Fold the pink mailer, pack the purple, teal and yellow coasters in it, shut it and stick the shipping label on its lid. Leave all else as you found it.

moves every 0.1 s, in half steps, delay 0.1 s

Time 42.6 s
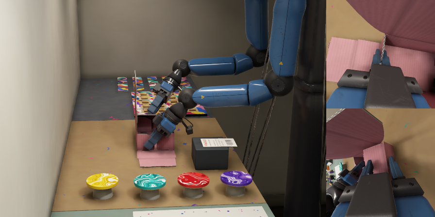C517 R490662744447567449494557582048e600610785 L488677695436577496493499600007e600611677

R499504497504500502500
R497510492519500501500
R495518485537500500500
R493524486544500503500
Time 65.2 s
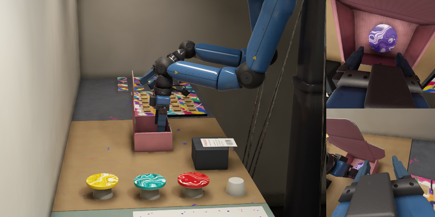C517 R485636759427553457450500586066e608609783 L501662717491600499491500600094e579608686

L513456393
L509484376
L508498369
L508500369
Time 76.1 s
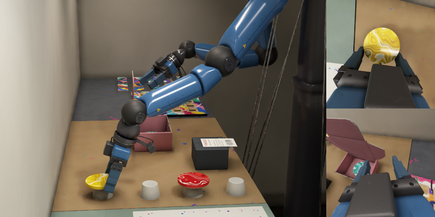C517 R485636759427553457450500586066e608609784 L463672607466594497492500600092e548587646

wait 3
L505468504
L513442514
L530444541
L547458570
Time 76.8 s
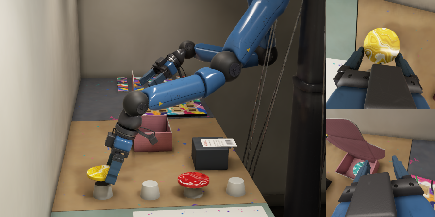C517 R485636759427553457450500586066e608609783 L466663611466594497492500600092e555595651

L558472589
L565482603500500500500
L569488614
L570492616
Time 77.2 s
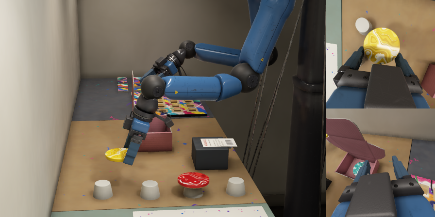C517 R485636759427553457450500586066e608609784 L482658636466594497491501600092e574606666

L569492618
L566494621
L561496623
L556496625
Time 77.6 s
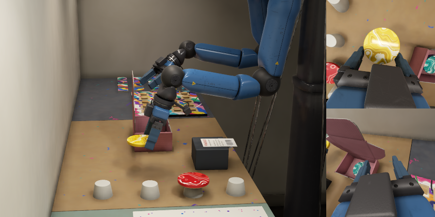C517 R485636759427553457450500586066e608609784 L496656663466594497491500600092e592611675

L546498628
L531502632
L514504636
L501506637
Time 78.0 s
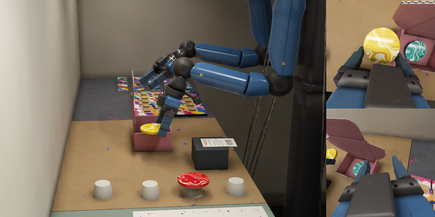C517 R486636759427553457450500586066e608609784 L501656688466594497491501600092e599611677

L492510633
L488514625
L488520606
L491526579
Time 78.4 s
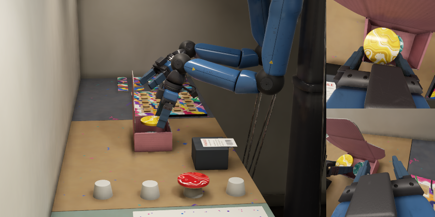C517 R485636759427553457450500586066e608609784 L499660716466594497491500600092e591610681

L493524547
L498514521
hold
hold
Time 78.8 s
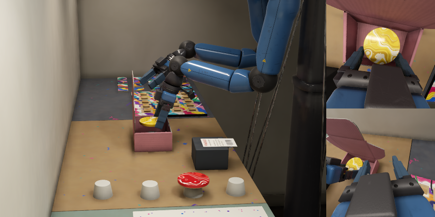C517 R485636759427553457450500586066e608609784 L498663720466594497492500600092e588610683

L500498500
L500506500
L497520501
L496536500
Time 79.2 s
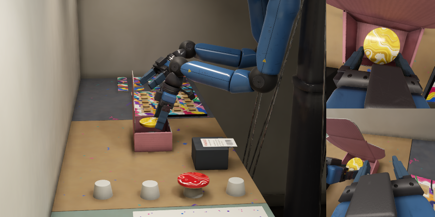C517 R485636759427553457450500586066e608609784 L498665720466594497492500600092e588610684

L496550500
L498550499
L500532500
L500514500500500500510
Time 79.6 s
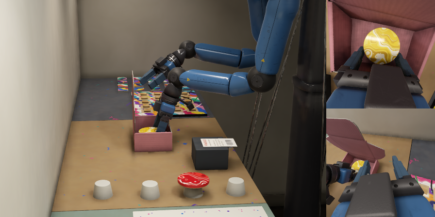C517 R485636759427553457450500586066e608609784 L497675720466594497492500600092e587610684

L500504500
hold
hold
hold
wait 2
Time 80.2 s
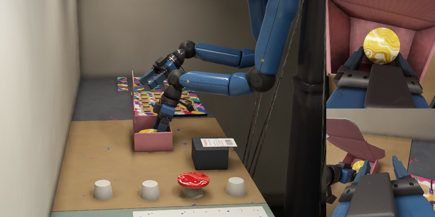C517 R485636759427553457450500586066e608609784 L497676720466594497492500600093e587610684

hold
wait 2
L504494500
L509482499
L510442498
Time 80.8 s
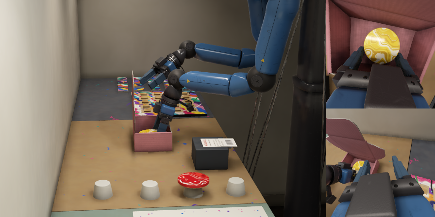C517 R485636759427553457450500586066e608609784 L498674720466594497492500600094e588610684

L511404489499502502500
L514406456501506509500
L514428421503510519489
L510448400504520532500
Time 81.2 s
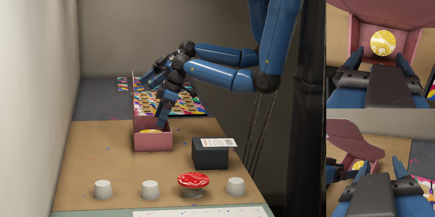C517 R485636759427553457450500586066e608609783 L500655711459591500496498600094e597611678

L501456394506528544480
L478452404507532551500
R497502497 L450446418506532552474
R472518479 L425456440507530551500
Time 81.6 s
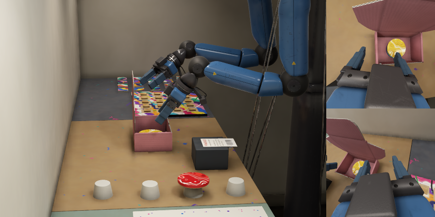C517 R486636758427553457450500586066e608609784 L496645690432571517521496598066e615610676

R441536460 L413472463504526547500
R439538459 L422494484502516531500
R455530472502502501500 L443516502501506513500
R478516486 L472514505500502504500
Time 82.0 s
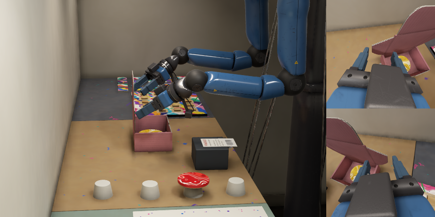C517 R475642752427553457450500587066e597611785 L481642686421554529534500594066e606611677

L495502502
hold
hold
hold
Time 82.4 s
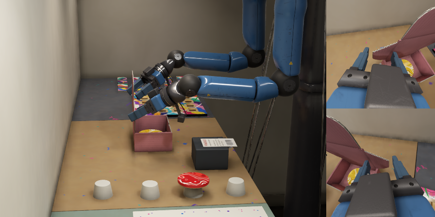C517 R474643750426553458450499587066e596611785 L479643686420553529534500594066e605611677

L497502501
L497504501
R496502500 L497504501
L499500502
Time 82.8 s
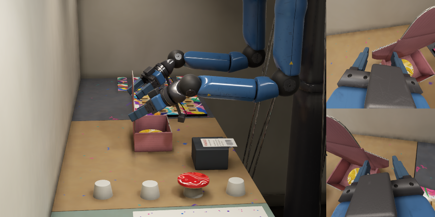C517 R473644751426553458450499587066e596611785 L478644687420553529534500594066e605611677

hold
hold
L500500500
R502498496 L499500502
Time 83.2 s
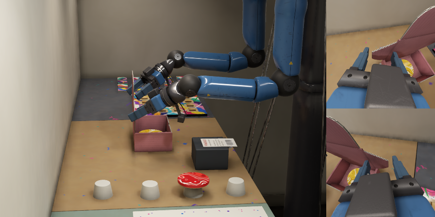C517 R473644751426553458450499587066e596611784 L479644687420553529534500594066e605611677

R503498484 L498500514
R504498476499498497500 L500498522
R507498483 L505498513
R512498498500500500496 L511500505501500498495
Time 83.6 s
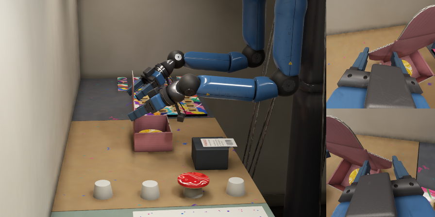C517 R474644747427553458450500587067e596611785 L478644690420553529534500594067e606611677

R517500501 L517500505
R522498499500500500486 L522500505500500500485
R527500498500504500500 L526500506500496500500
R526502494500508500483 L526502511500492500485
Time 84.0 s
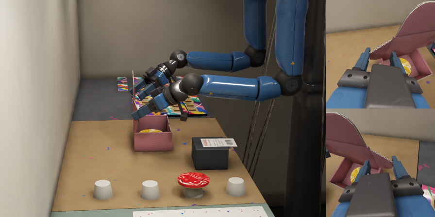C517 R478643748426553459452500588053e600610786 L483644690420553527532500595053e610611677

R525502493500518500500 L522502509500482500500
R522502490501528498486 L519502512501474498487
R518500488500530500500 L515500515500470500500
R514500487500530500491 L513500516500470500491
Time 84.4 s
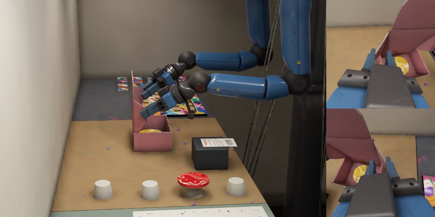C517 R483644747421554472466500594025e605610790 L487644692417554515518500598026e616610674

R511500483500528500500 L507500518500472500500
R508498482500526500492 L503498519500472500491
R504498484498522499500 L502498516500478500500
R503498488498516499492 L499498513500484500494
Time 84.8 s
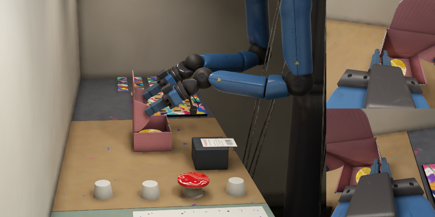C517 R485644743416554490488500599008e602610792 L489644696416553496495500600007e614610672

R501500492500514500500 L499500508500486500500
R500500494499512502500 L500500506500488500500
R502500494499510502500 L502500505499490502500
R502500494499508502500 L502500505499492502500
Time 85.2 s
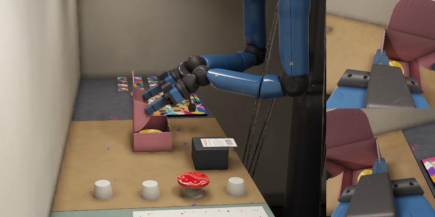C517 R485644742415553498497500600002e599610791 L489644697416553488485500599002e611610672

hold
hold
R503500499499498502500 L502502501
R512508498500498506500 L512508503500502506500
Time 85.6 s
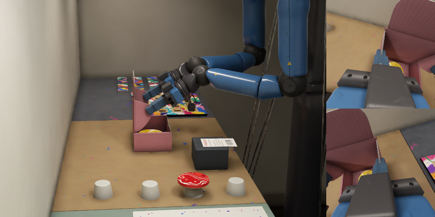C517 R485644741415553500501500600002e598610791 L489644698416552485482500598002e611611672

R522516500497498512500 L523516503501502513500
R528526501496498514500 L529524504500500515500
R530532502496498514500 L529532504501500513500
R527540503496498514500 L527538503501502513500
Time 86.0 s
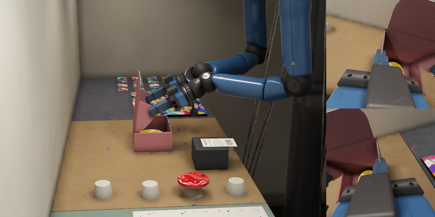C517 R489646742409541500501502600002e602609795 L493646698410541484482498598002e615610668

R525544502495498511500 L525544502502504512500
R521548502496498509500 L519546501502502510500
R514546502497496507500 L514546502501502507500
R508542501498496504500 L508540501500502504500
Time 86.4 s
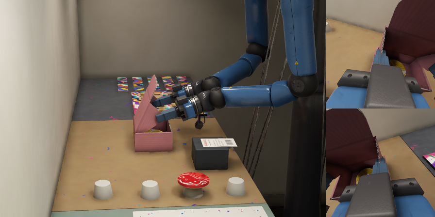C517 R495652742404527498499505600002e602609798 L498652699405527486484495599003e617609666

R504536500499498502500 L504534500501502503500
R500528500498498499500 L500528500500502500500
R498522499500498496520 L498522499
R498518499500498494500 L496516498498504495500
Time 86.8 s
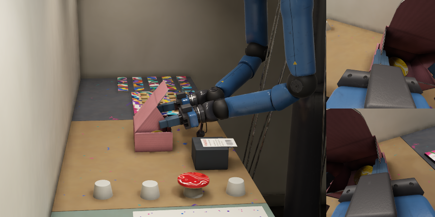C517 R496656742402520497498506600002e601609797 L500657699403520486485494599002e615609666

L497512497496506494500
R496512500 L496510498496506494500
R497508501 L496508498
R516498503503498493500
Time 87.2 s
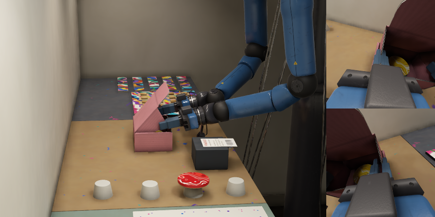C517 R496658742403522496498506600022e601609797 L500658698403520489488496599002e616609666

R537492505505496487500
R549482518511492474500
R552472531518488462500
R539468536521488461500
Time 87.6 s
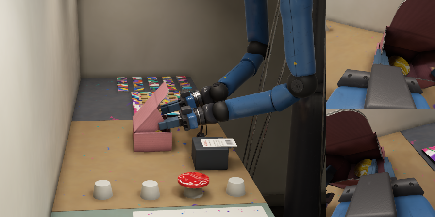C517 R505655745407537494494500600022e609606807 L500658698403520489488496599002e616609666

R523468538521488461500
R512468538520486463503
R501462533523480466500
R493454527526476470500
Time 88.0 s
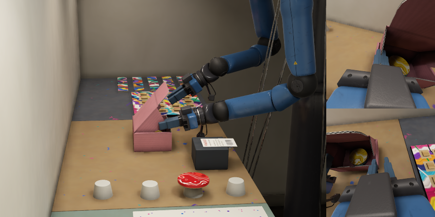C517 R510646754424565493479486597025e619603805 L500658698403521489488496599002e616609666

R482448516532468475503
R468442504539454484500
R457440488543444490503
R454442474546442493500
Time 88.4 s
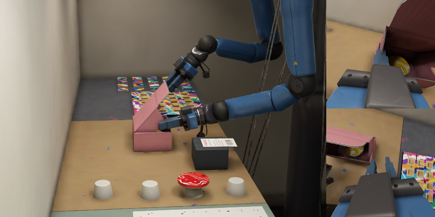C517 R504633755437577490447466578031e611608794 L500658698403521489488496599002e616609666

R461452458546444493504
R476468438544444493500
R489484424542446494500
R497494419539450495500
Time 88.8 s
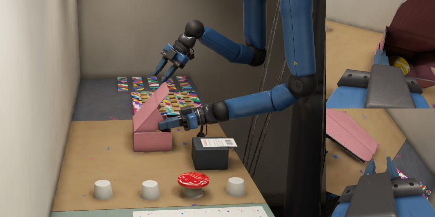C517 R498626745443582492423451540035e592611786 L500658698403521489488496599002e616609666

R502500414535452493503
R501500416533456494500 L498506499500500496500
R501498420524466495500
R501498425512484497500
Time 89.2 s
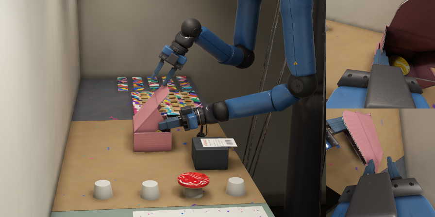C517 R499625726449586496414449498038e580610775 L500658698403521489488496599002e616609666

R499502436503496499500
R498510454
R498512473
hold
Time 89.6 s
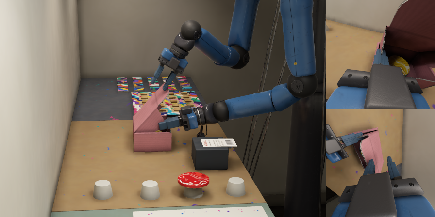C517 R499627713450587496414450492038e576609769 L500658698403521489488496599002e616609666

hold
R499500502
hold
hold
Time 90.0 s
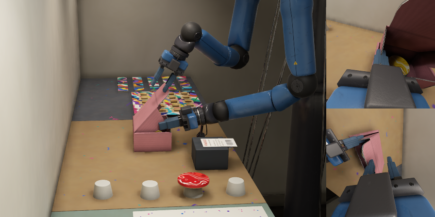C517 R499627713450587496414450493038e576609770 L500658698403521489488496599002e616609666

hold
R500500500
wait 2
R506508502500502500500
R512518503
R514526502500502500500
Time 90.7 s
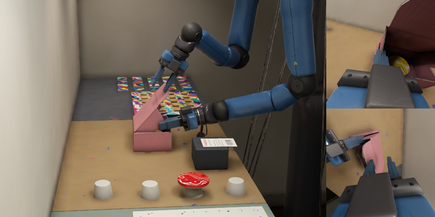C517 R500628713450587496414450493038e578609771 L500658698403521489488496599002e616609666

R514534502 L498506499
R510540502502500496500
R502544501 L498504499
R496540500500500496500
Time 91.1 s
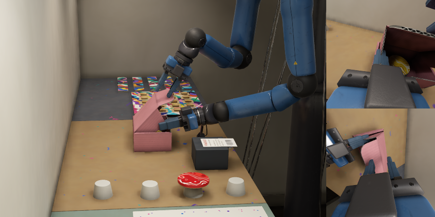C517 R503634713451587497413451494038e580610773 L500658698403521489488496599002e616609667

R491536501500500496500 L498504499500500496520
R491530501500500496500
R496524500502500496500
R500514500501500498500
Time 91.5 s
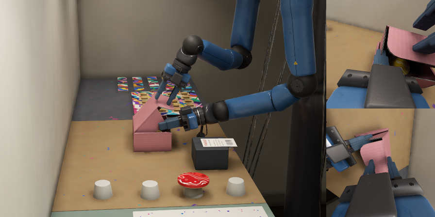C517 R502640713454589497411454494038e580610773 L500658698403521489488496599003e617609666

L503500499
R500504500 L526494500500500496500
L548490499500500494500
L539486484503500484500
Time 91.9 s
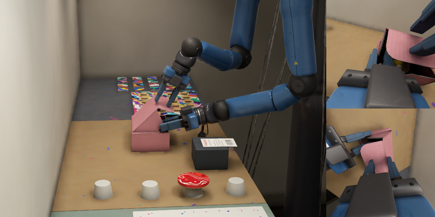C517 R502642713455589497411455494038e580610773 L505657698404525489488496599022e620608663

L522486468503502473500
L514486462502504468500
L512486462502504468500
L503490462502504468500
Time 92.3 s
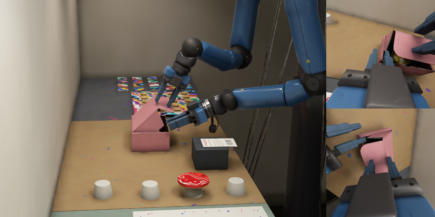C517 R502642713455589497411455494038e580610773 L509654691411546492489497599022e630605662

L491498466504504469500
L484504467504502469500
L482506464503504467500
L482504464503504467500
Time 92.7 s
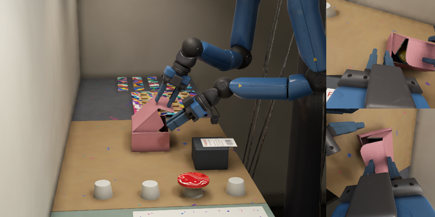C517 R502642713455589497411455494038e580610773 L507654684422563495490496599022e629607672

R500502500 L473506467507506462497
L449512466519510449500
L430512470529514443500
L420508490541518448489
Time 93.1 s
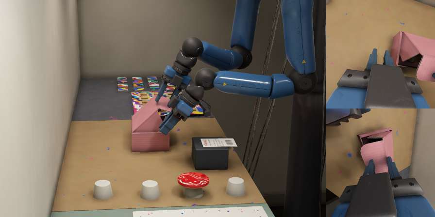C517 R503641713455589497411455494038e580610773 L499656676447584507494488599019e604611677

L414506509554518455487
L423506522552516463500
L438508534544512473500
L447512543538510477500
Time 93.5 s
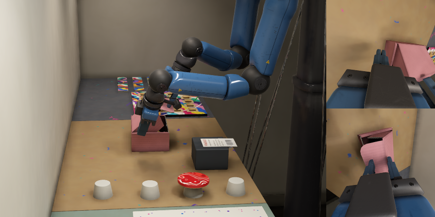C517 R502642713455589497411455494038e580610773 L481658678477587545498454589002e569605669

L451518553530508480495
R500502500 L450528572521506485500
R500502500 L460538585513502490500
R500502500 L482540588
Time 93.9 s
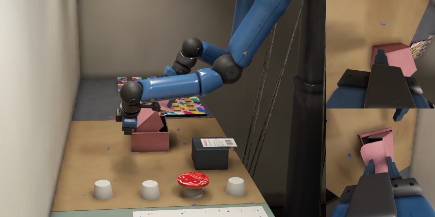C517 R503642713455589497411455494038e580610773 L469663694492577564495436577000e549595669

L504536582500500500500
L517528563
L518518540
L510508517
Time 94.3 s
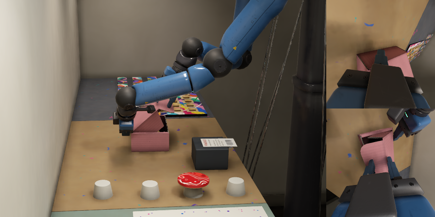C517 R503642713455589497411455494038e580610773 L470669708492577564495436577000e549595674

hold
L504504502
hold
hold
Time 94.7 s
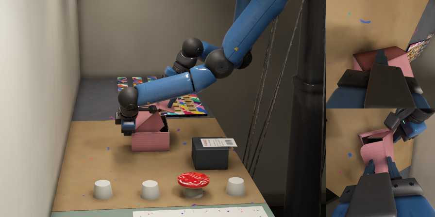C517 R503642713455589497411455493038e580610773 L471669709492577564495436577000e550596675

R490520498500502500500 L501502503
R484538497500502496500 L500502504
R481536499499500491500
R481528499500500489500
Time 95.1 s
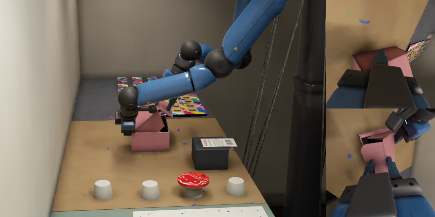C517 R501647713458591498410458494039e578610772 L470669709492577564495436577000e549595675

R481522499500500489500 L500504500
R483518499499500491500
R489520500
R496522500
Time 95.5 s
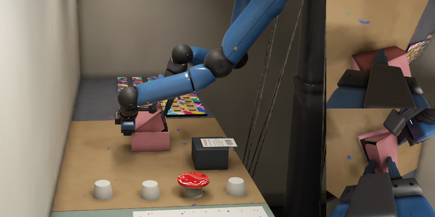C517 R498651713465594498407465494039e575609770 L470669709492577564495436577000e549595675

R500520500501500503500
R504520500500500504503
R506522500500500500500
R506524500500500494507
